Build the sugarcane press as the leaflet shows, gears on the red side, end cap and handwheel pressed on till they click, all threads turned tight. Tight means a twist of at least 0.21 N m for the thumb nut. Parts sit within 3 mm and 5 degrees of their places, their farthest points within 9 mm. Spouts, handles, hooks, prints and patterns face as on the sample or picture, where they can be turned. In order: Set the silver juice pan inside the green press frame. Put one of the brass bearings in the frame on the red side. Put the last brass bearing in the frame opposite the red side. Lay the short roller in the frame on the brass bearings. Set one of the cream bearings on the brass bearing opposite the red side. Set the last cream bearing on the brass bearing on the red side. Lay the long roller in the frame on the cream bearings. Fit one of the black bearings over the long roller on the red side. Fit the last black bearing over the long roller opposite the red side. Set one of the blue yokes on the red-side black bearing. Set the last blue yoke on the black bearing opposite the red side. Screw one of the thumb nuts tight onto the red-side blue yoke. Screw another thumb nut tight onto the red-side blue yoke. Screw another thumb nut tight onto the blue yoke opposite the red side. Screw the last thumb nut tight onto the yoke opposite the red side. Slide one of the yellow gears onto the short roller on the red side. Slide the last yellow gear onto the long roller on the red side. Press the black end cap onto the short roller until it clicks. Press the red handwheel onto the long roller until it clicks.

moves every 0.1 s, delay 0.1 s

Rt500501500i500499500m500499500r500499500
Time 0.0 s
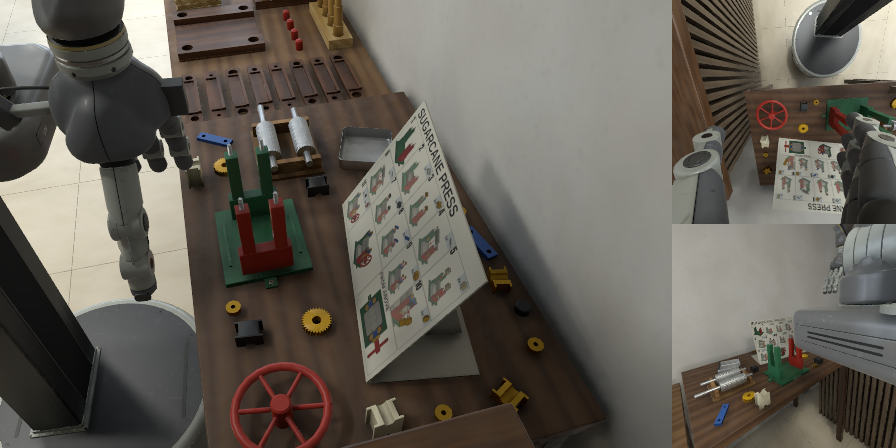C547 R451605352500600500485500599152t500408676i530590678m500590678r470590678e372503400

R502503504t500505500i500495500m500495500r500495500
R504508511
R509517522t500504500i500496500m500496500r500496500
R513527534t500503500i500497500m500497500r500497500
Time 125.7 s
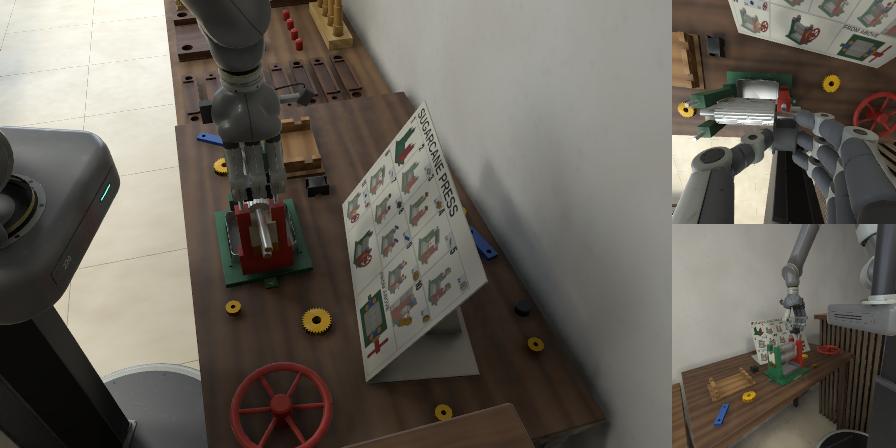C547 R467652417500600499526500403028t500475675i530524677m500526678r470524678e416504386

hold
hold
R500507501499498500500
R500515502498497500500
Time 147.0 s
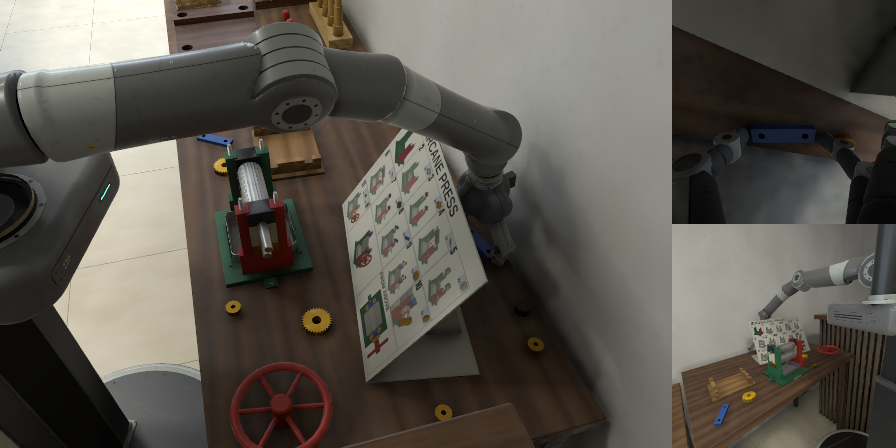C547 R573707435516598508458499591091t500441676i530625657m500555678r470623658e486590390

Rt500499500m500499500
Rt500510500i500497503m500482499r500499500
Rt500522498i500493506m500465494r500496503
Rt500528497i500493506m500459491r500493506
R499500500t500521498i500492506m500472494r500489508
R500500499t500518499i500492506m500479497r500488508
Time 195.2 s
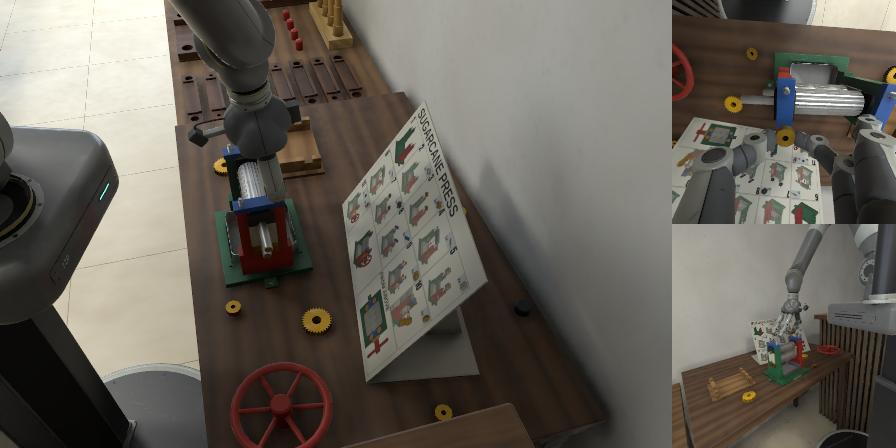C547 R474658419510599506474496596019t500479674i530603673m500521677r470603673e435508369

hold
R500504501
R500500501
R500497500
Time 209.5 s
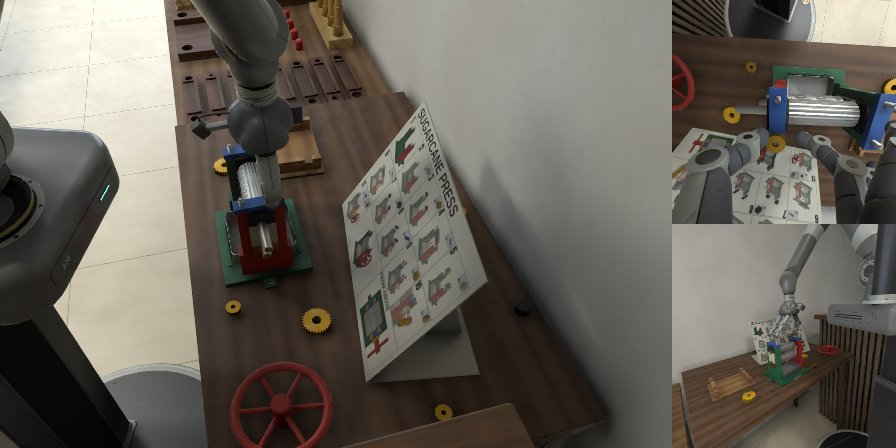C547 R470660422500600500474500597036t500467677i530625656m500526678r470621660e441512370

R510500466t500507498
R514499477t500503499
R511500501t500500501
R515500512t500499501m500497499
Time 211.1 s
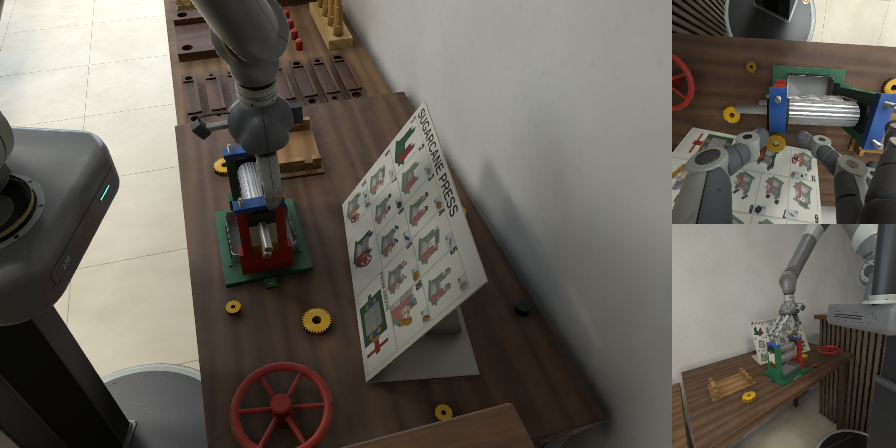C547 R470660422500600500474500597037t500466677i530625656m500526678r470621660e441512370

R510500466t500508498e496497478
R514500476t500503499
R512500501t500500501
R515500513t500499501
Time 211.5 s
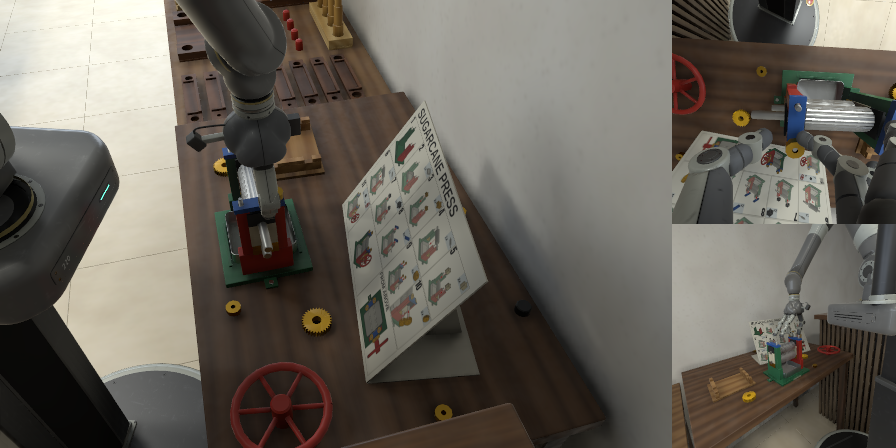C547 R471660414499600501474499596033t500472675i530625656m500529679r470621660e440511365

R522500510m500497499
R522500498
R517500495
R504500517m500494499
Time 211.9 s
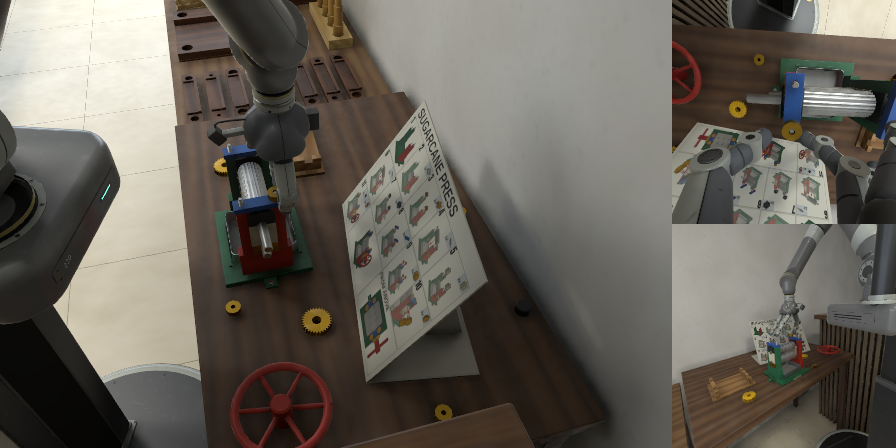C547 R479660417499600500474499596035t500471676i530625656m500530679r470621660e444514365

R493500537m500494499
R489500523m500499500
R488500495m500501500
R482499484m500502500
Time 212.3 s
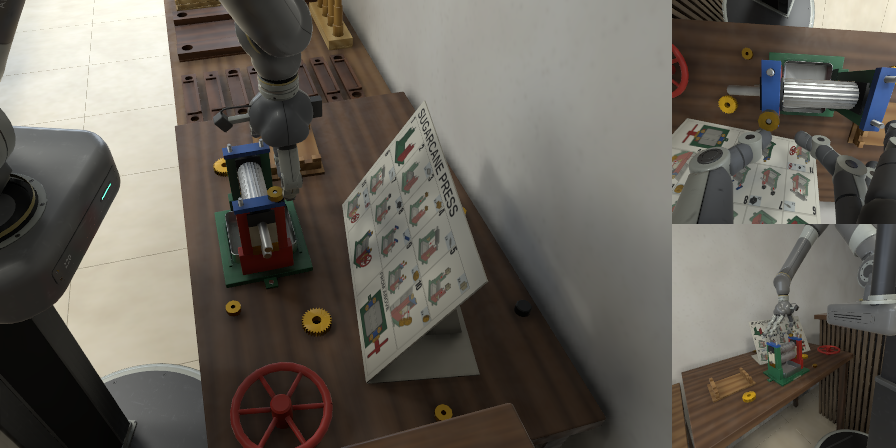C547 R479660426500600500474500597031t500470676i530625656m500525678r470621660e447515370

R474500489t500501499
R474500502
R480500507t500505498
R496500486
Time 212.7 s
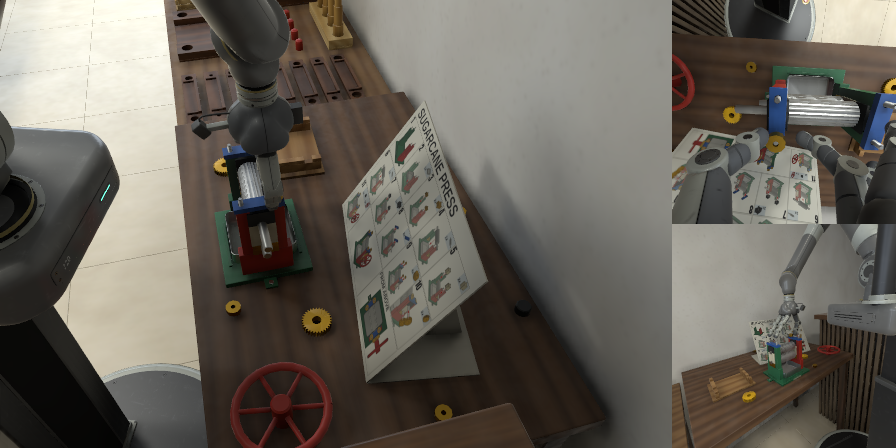C547 R470660422500600500474500597037t500466677i530625656m500526678r470621660e442512369

R510500466t500508498
R513499477t500503500
R511500501t500500501
R515500512
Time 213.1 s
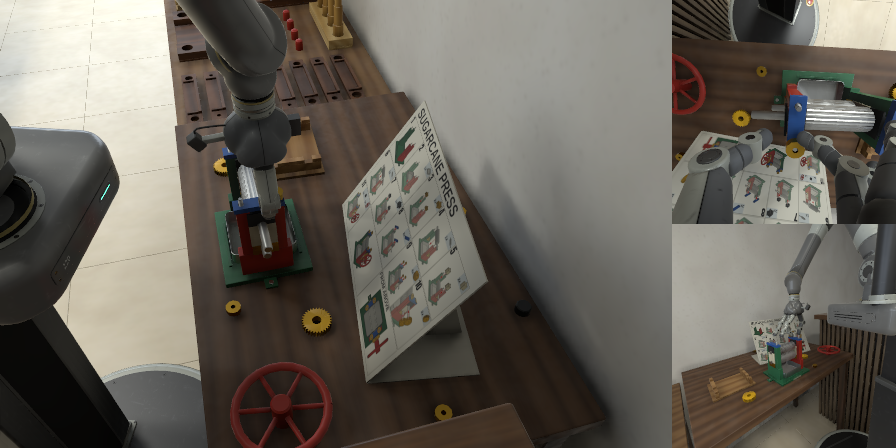C547 R471660414500600500474500597032t500472675i530625656m500528678r470621660e440511365

R522499511m500498500
R516500504t500499500
R506500500m500495499
Rm500495499
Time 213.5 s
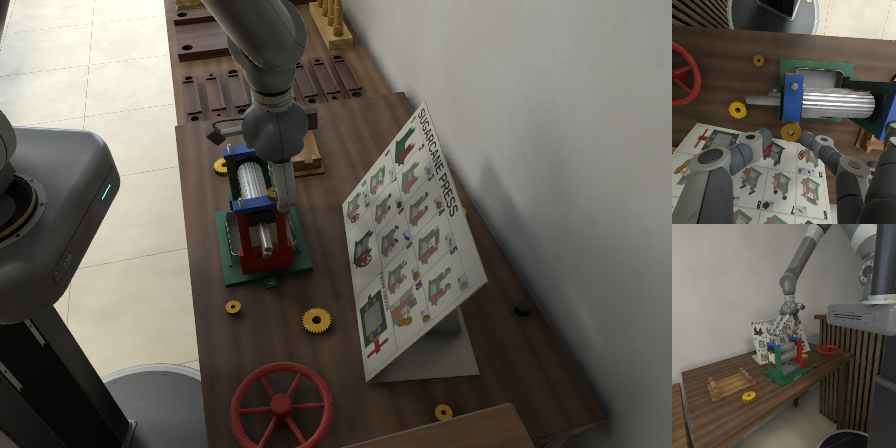C547 R478660418499600500474499596034t500472676i530625656m500529679r470621660e444514366

hold
R499500500t500504500m500497499r500503497
R494501503t500505500m500499499
R489501506t500505500
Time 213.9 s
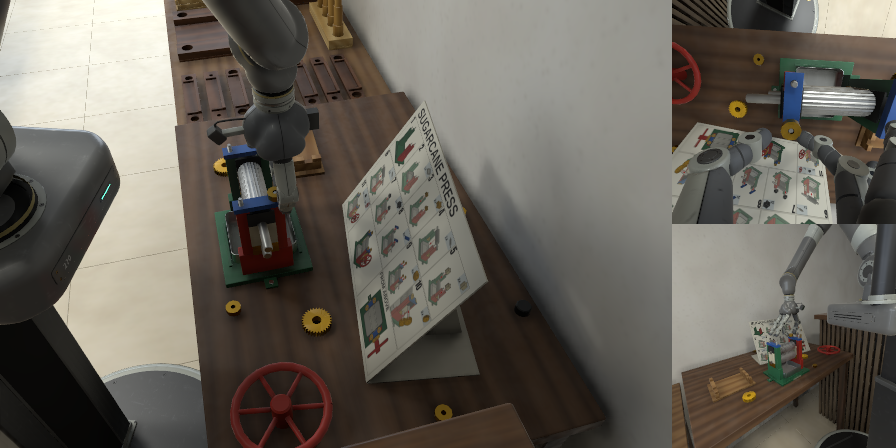C547 R478660418499600500474500597033t500471676i530625656m500528679r470621660e444514366

R491500505t500505500
Rt500505500
Rt500507498i500498502m500491498r500503497
Rt500517493i500493506m500476491r500500499
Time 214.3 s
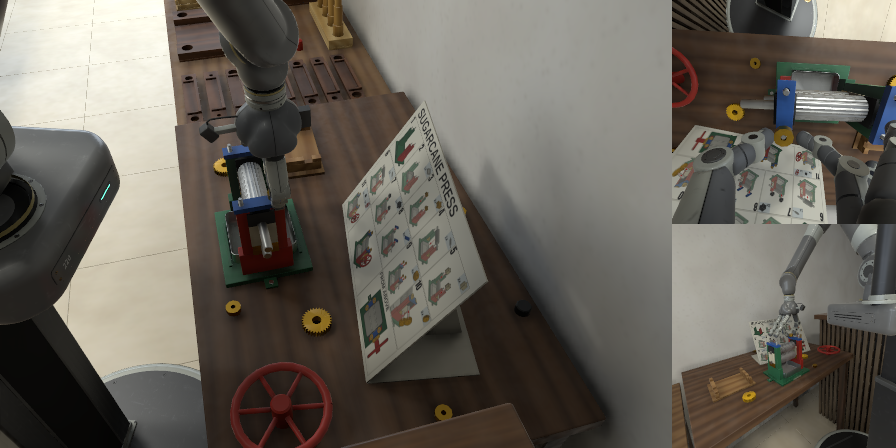C547 R475660419500600500474500597028t500475677i530625656m500527678r470620661e443513368

Rt500526488i500493506m500463483r500497503
Rt500528486i500492506m500462481r500495504
R499499502500503500500t500530486i500492506m500461481r500494504
R499499502500521500500t500529486i500492506r500494504
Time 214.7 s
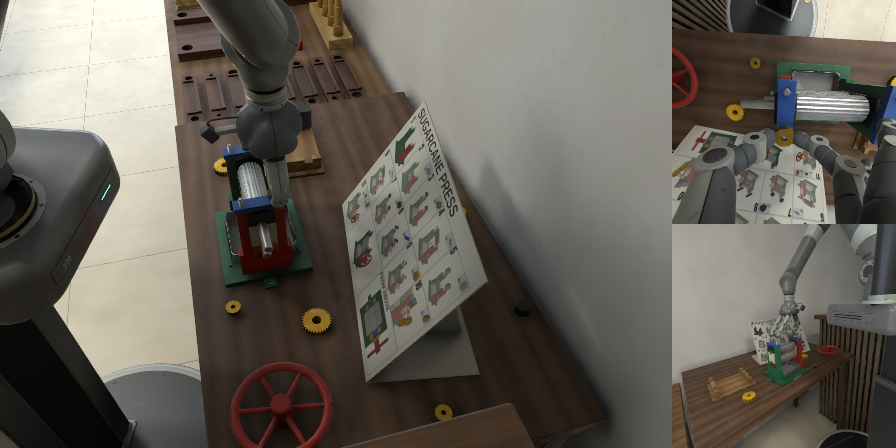C547 R475660419500600500474500597021t500477676i530618662m500522676r470616665e443513368

R499499502500537500500i500492505r500494504
R498499502500528500500i500492505m500463481r500492505
R497499502500511500500i500492505
Ri500492505r500494503
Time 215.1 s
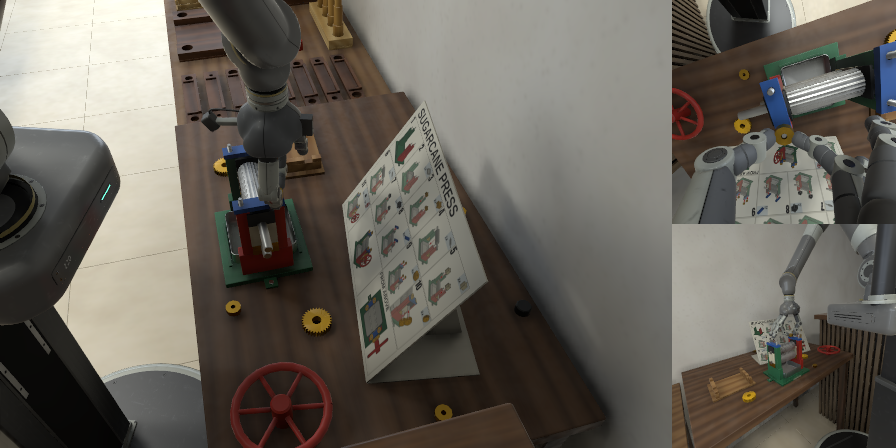C547 R475660419500600500510500600019t500478676i530608669m500520676r470608670e441512371

Ri500492505r500496502
R498499502500504500500i500493504r500496502
R498499502500521500500r500495502
R498499502500537500500
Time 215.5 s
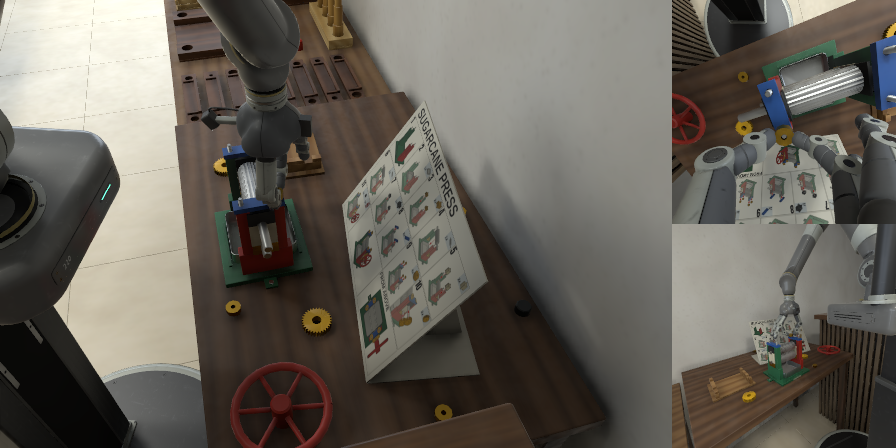C547 R475660419500600500514500599019t500478675i530599675m500520676r470601673e441512371

R499499502500528500500i500499500r500496502
R499499502500511500500r500497501
hold
Ri500498501
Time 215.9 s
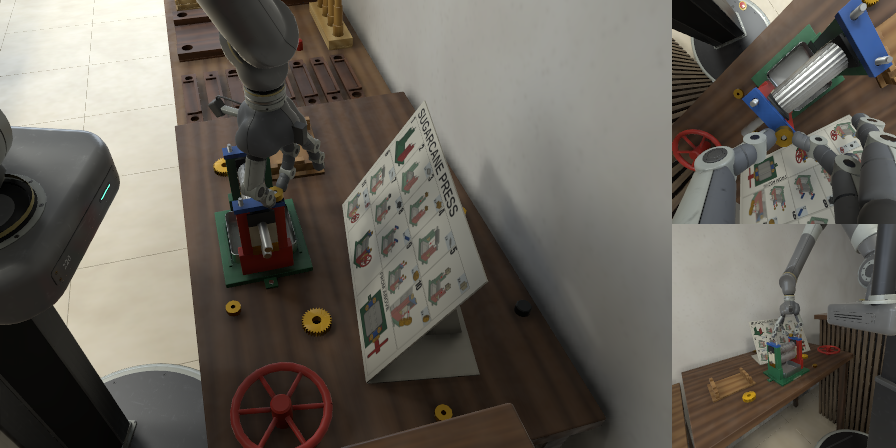C547 R475660419500600500547500588019t500478675i530597676m500520676r470597675e439511374

R500499502501503500500
R500499502501508500500
R500499502500513500500
R500499502500510500500
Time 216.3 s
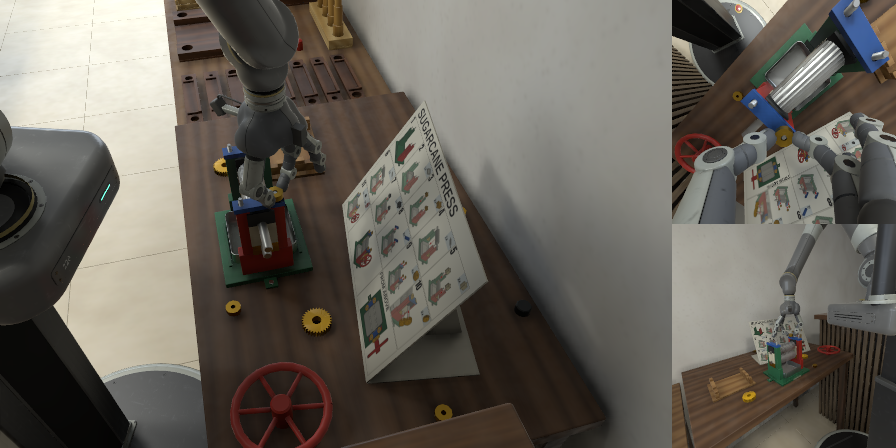C547 R475660419500600500553500585019t500478675i530595677m500520676r470595676e439511374

R500499502500505500500
hold
R500499502
Rt500522491m500471487
Rt500508498m500490497
R500498502t500499500m500501500
